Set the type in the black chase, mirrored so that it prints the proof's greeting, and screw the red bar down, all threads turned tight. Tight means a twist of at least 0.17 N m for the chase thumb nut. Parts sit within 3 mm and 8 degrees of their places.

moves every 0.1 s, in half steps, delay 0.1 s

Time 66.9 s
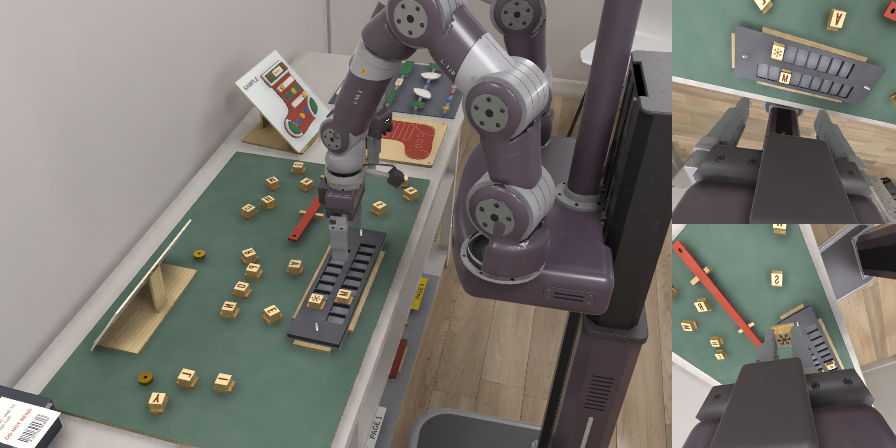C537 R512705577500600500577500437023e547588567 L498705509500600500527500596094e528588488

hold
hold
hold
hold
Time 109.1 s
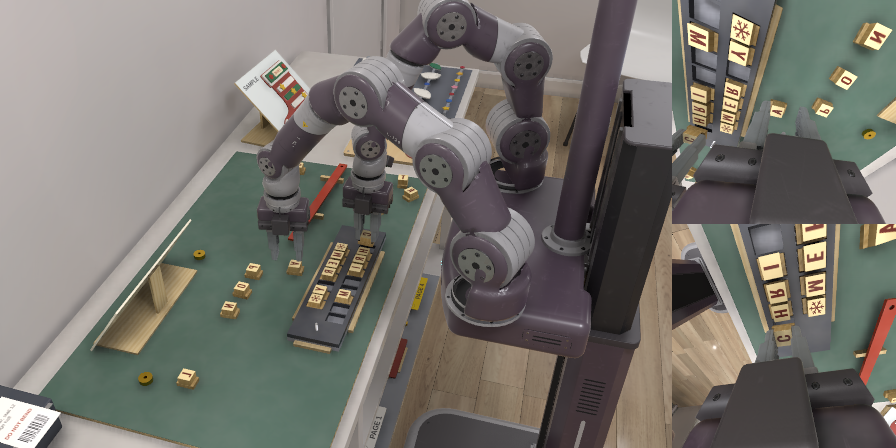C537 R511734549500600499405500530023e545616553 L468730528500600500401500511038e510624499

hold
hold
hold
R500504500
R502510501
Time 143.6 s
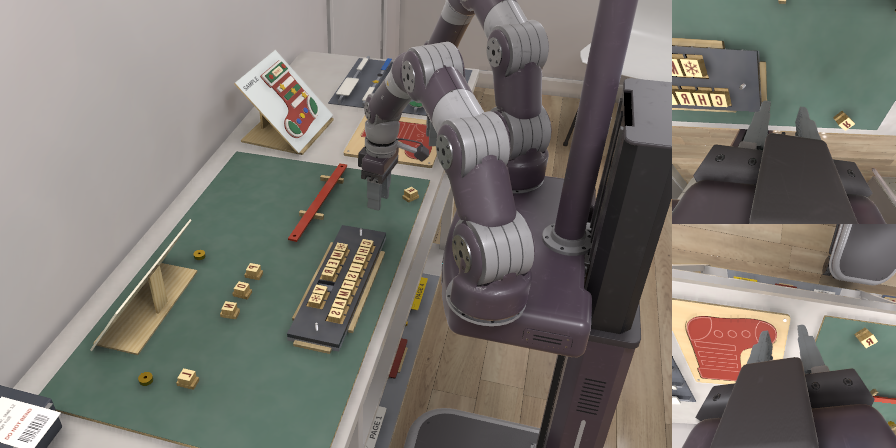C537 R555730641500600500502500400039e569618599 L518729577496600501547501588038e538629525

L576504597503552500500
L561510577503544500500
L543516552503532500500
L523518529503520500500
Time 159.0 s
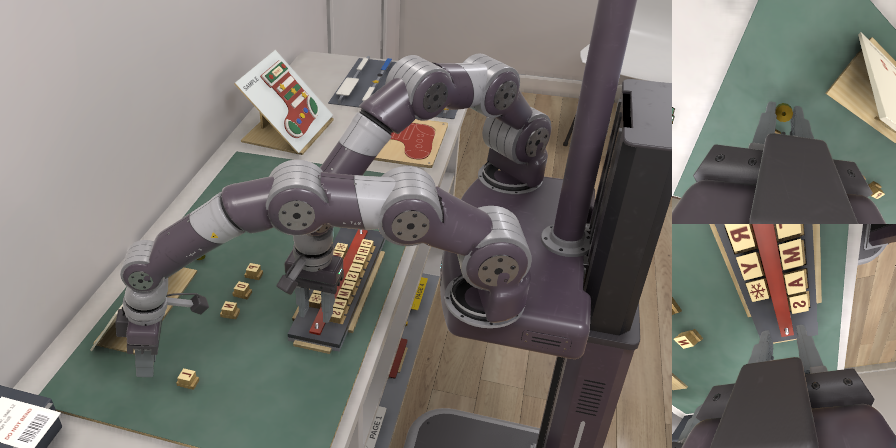C537 R485733492500600500594500466036e531632522 L411735460482598498488500599024e483646464

R502490609500528500500 L614488511500430497500
R501498626500530500500 L629496518500424497500
R502500635500530500500 L635498526500422497500
R502498635501530498500 L633498535500422497500
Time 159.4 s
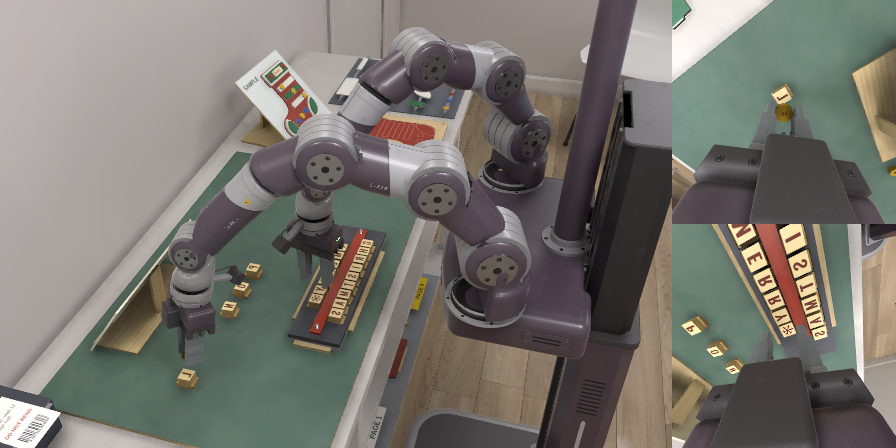C537 R485730514500600500586500449036e533625534 L433731463485598490444499583024e495629468

R504498633501530498500 L633498545500422497500
R503500625503530500500 L630500552500420497500
R501500611502528501500 L623500560501422496500
R501500582502522501500 L613500564502424497500
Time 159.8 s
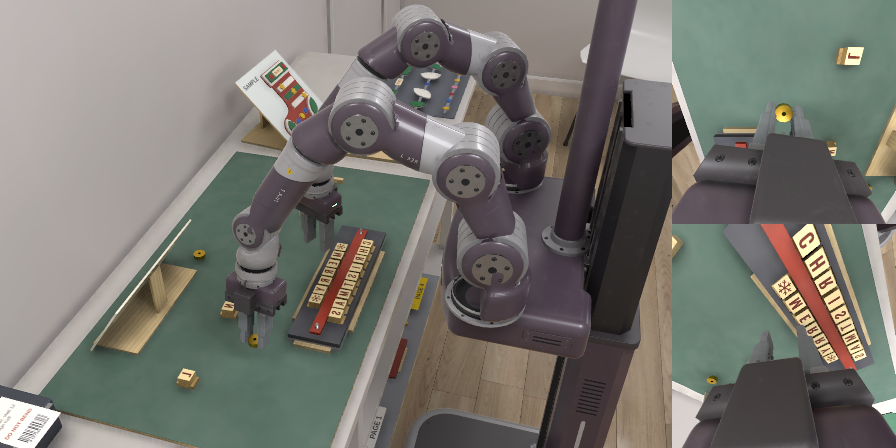C537 R485730541501600499572499431036e533622548 L461731472492598483408499538024e508620475

R500498554503516500500 L600500564501428498500
R502498527503508500500 L573504550500444497500
L548508533500460497500
L525510517501478498500
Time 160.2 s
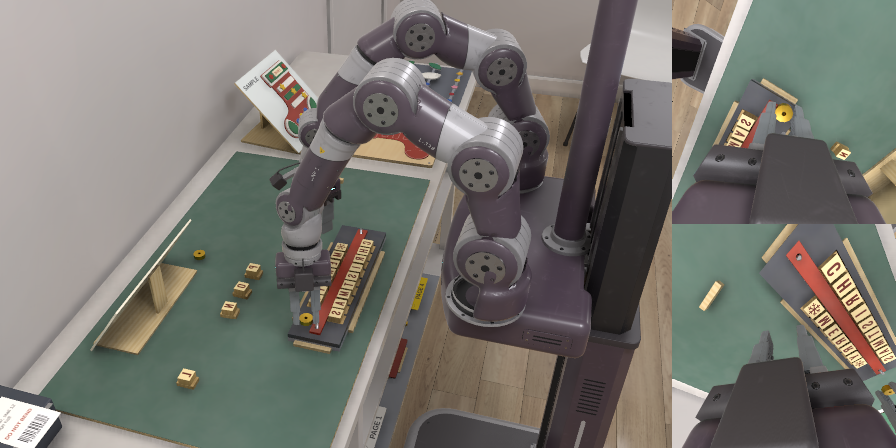C537 R486730554500600499563499422036e533621555 L481732485501598482401499489024e516617482

L509510507503490500500
hold
L503500500500500500500
hold
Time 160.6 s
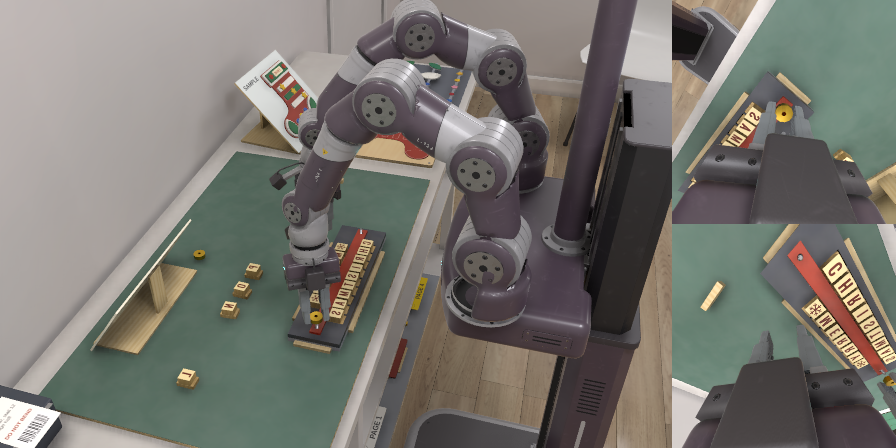C537 R485730554500600500563500422036e533621555 L484734487504599483402500479024e516618483

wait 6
R501500498 L501500498
hold
hold
L500498500
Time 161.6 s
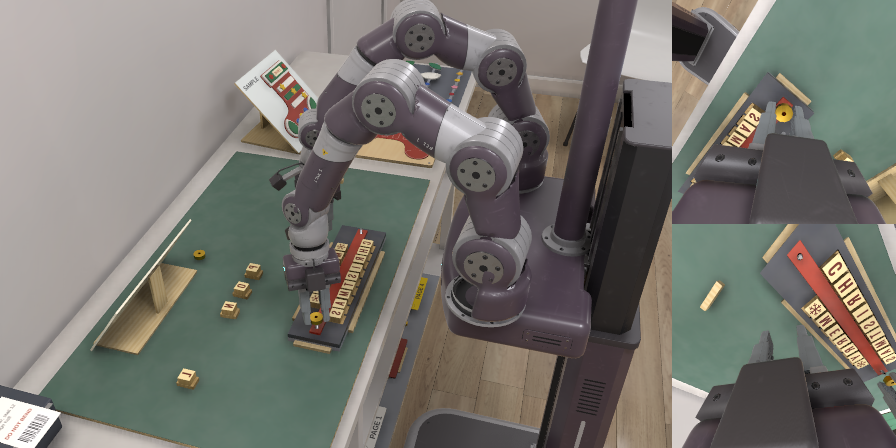C537 R485730554500600500563500422036e533621555 L484734487504598483402500479024e516618483

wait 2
L503500502
L503504502
L503510502
L502514501
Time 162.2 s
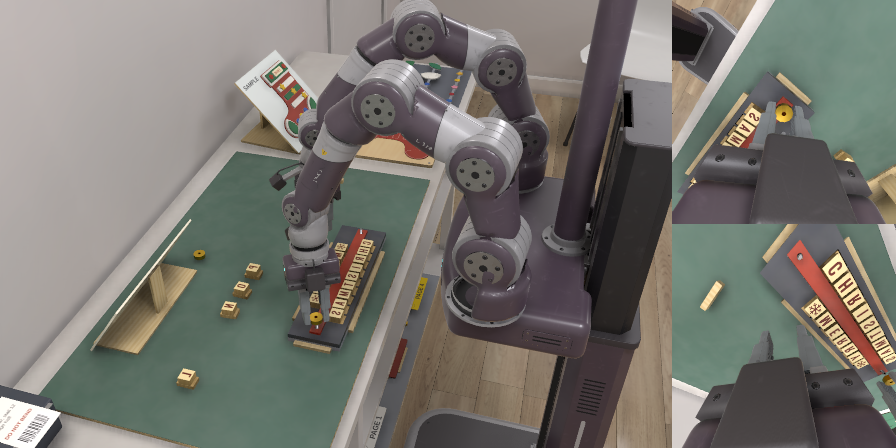C537 R485730554500600500563500422036e533621555 L484735487504598483402500479024e515619484

L502512501
L503506500
hold
hold
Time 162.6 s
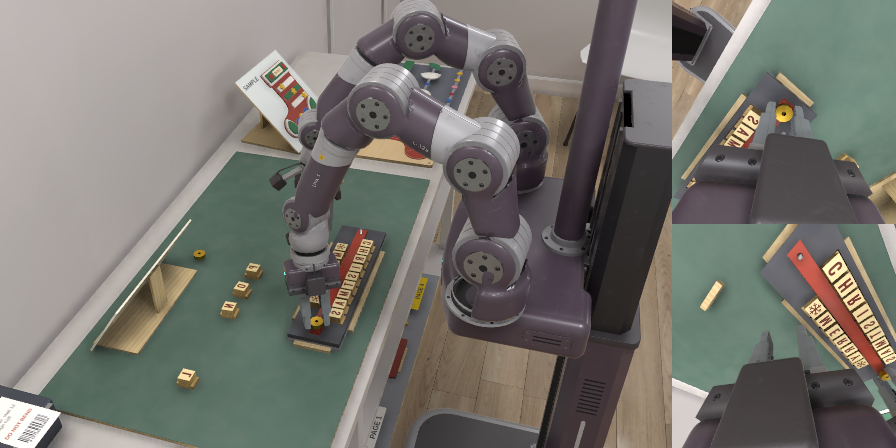C537 R485730554500600500563500422036e533621555 L484737487503598483402500479024e514621484

L501498498500500500510
L501498498500500500507
hold
hold
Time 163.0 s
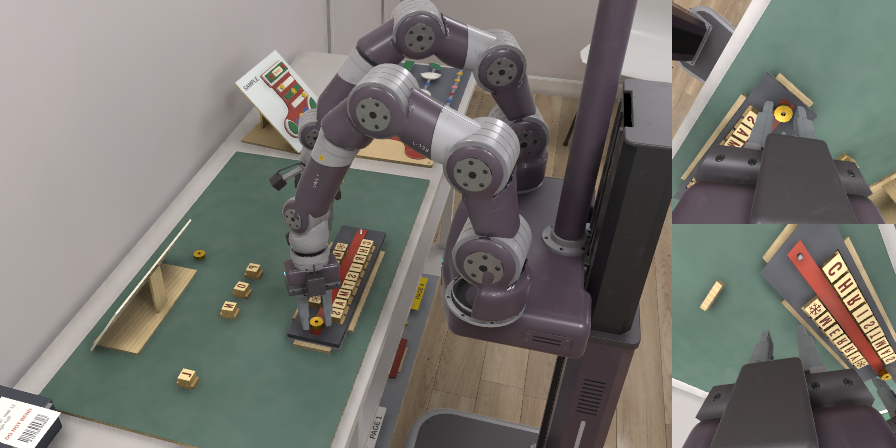C537 R485730554500600500563500422036e533621555 L484737487503598483402500479031e514621484

hold
L502492501
L501484498500502500500
L500468487500510500500
L495458471502522501500
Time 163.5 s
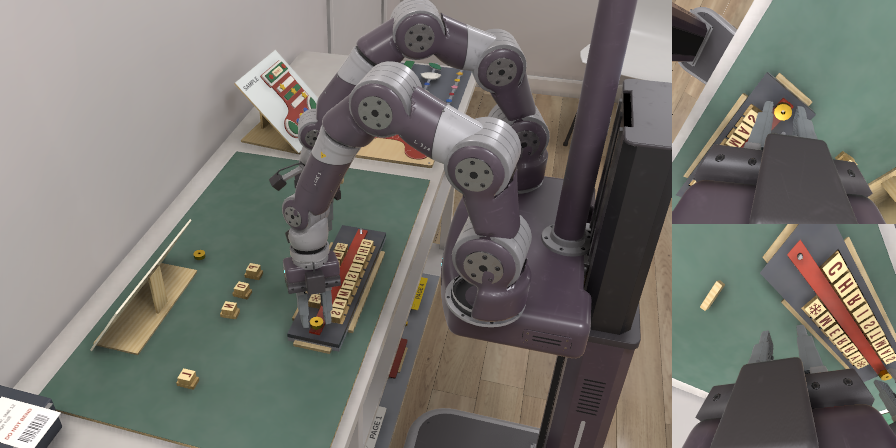C537 R485730554500600500563500422036e533621555 L484735487503598483402500480031e515620484

L489464440504540501500
L484476411504558501500
L485488388503568500500
Re500502500 L489494376503572500500e494484434
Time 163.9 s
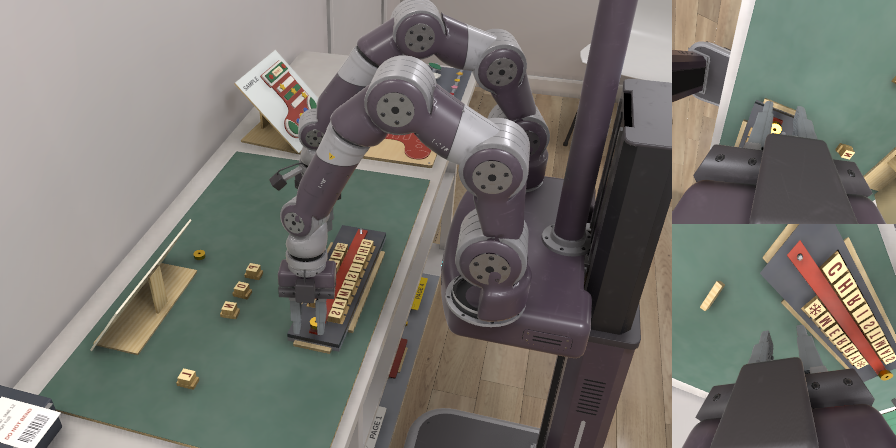C537 R485730554500600500563500422036e533621555 L481728472497599486401499514031e520614475

L497498372503574500500
L505500371503574500500
L517500373502574497500
L525498376500574497500
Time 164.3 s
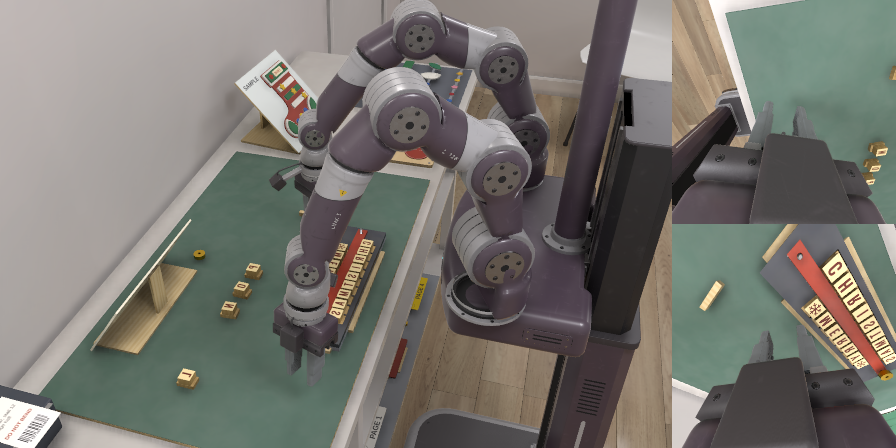C537 R485730554500600500563500422036e533622555 L481729445493599493423499564031e519611459

L532498377500574497500
L541498382500574497500
L551498382499576494500
L557498387498574493500
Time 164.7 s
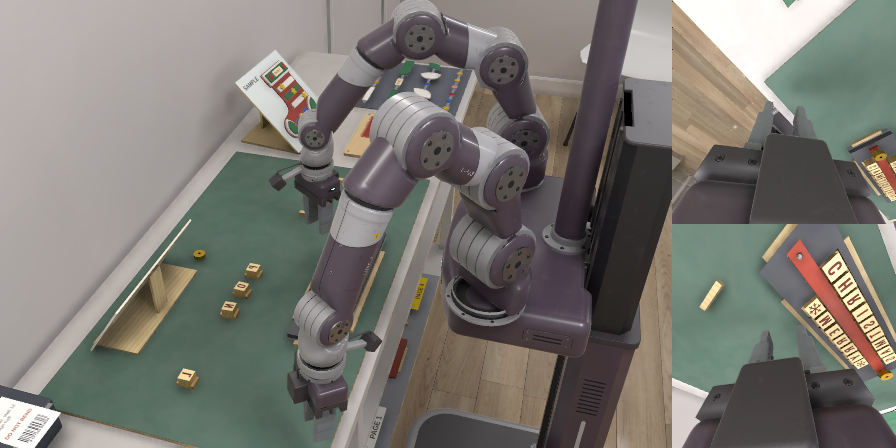C537 R485730554500600500563500422036e533622555 L488728419493600499468498595031e521611443

L567498387497574495500
L575500391497574495500
L578500399497572495500
L574500413497568495500
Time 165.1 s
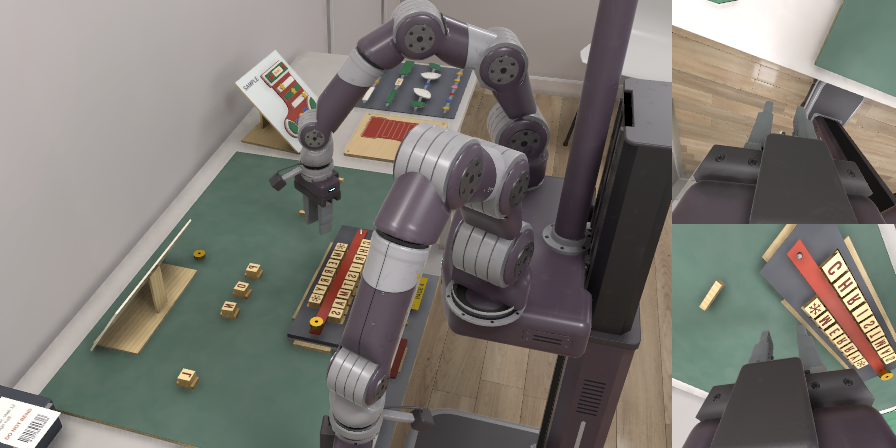C537 R485730554500600500563500422036e533622555 L503728395497600502523499597031e527614430

L557498438495552496500
L540498460495536496500
L521498481497520498500
L507500495498508499500
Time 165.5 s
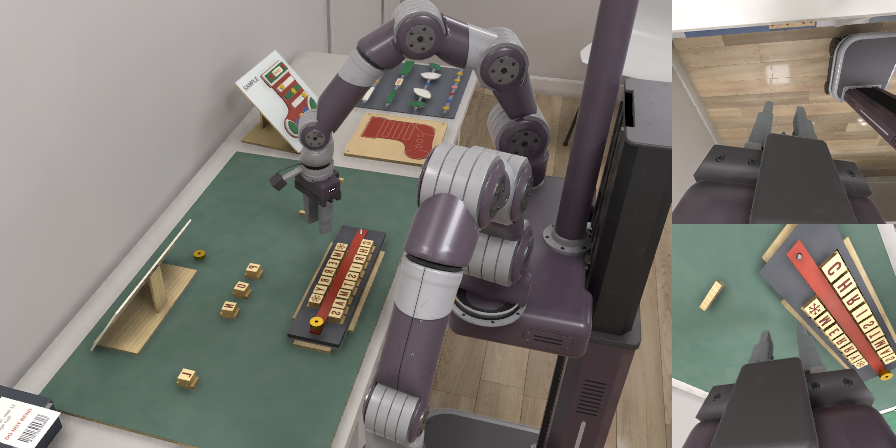C537 R485730554500600500563500422036e533622555 L514728383500600501555499584031e533616422

R502498501
hold
L503498500
hold
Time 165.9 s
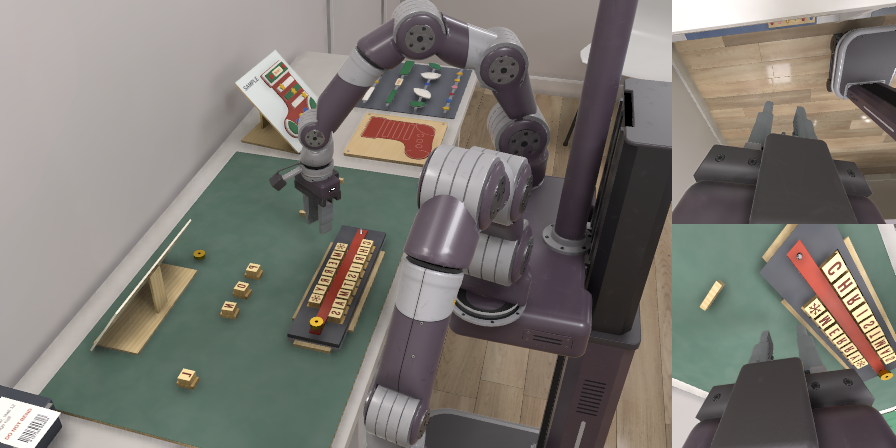C537 R485730554500600500563500422036e533622555 L514728383500600500556500583031e533617422

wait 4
L502498504
hold
hold
hold
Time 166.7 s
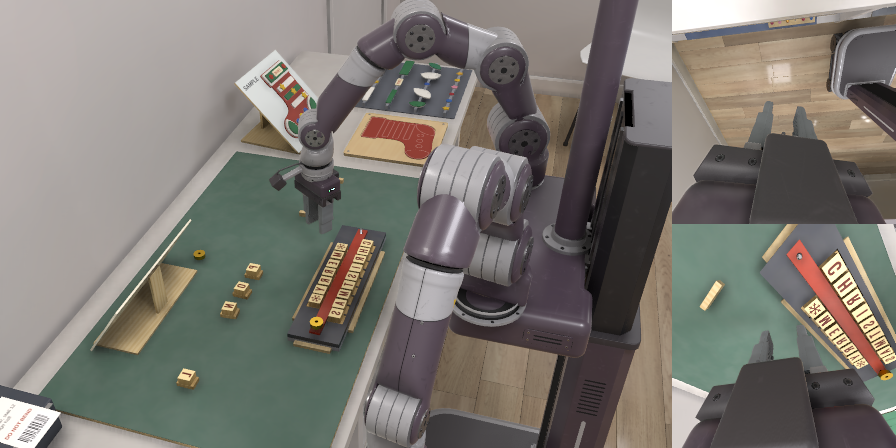C537 R485730554500600500563500422036e533622555 L514728383500600500556500583031e533617422

R502494501 L502492501
R502480501e498480499 L502480501e499484502
R502464501e496462499 L502464501e500466500
R503454502e496452499 L502454501e498454496
R503456502e498454499 L502454501e498454496
